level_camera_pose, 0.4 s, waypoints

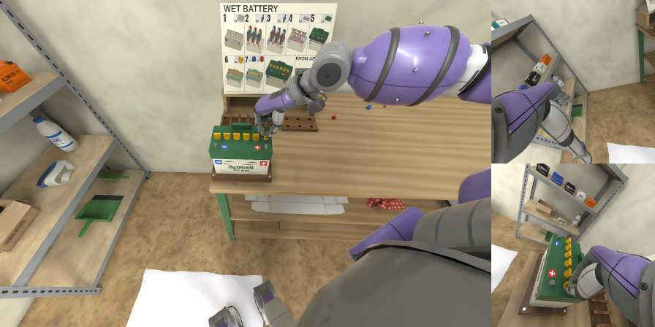R 60 343 367, 0 100 0, -92 0 39, 0, tips 16 39 124, 16 55 125, 6 45 62, -10 43 56. L -480 272 -15, 0 100 0, 46 0 -89, 96, tips 15 12 123, 21 -106 124, 4 -106 125, -13 -107 122. Base. Head -27 53. Camera 1367, 0 80 60, 100 0 0
R515586342500600500408500539000t500500500i500500500m500500500r500500500 L380568246500600500546500411096t500500500i500500500m500500500r500500500 B500500500 E500500

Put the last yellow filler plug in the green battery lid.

R515586342500600500457500590000t502512496i502489496r500499500
